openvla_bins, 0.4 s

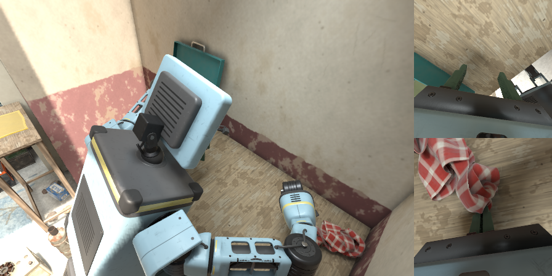R 407 389 943, 31 89 34, -71 46 -53, 3. L -9 65 1007, -3 75 66, -28 63 -72, 71. Base. Camera 924, 2 -75 -66

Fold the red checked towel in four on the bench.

128 129 127 129 128 128 0 128 128 128 128 128 128 163 128 128 128
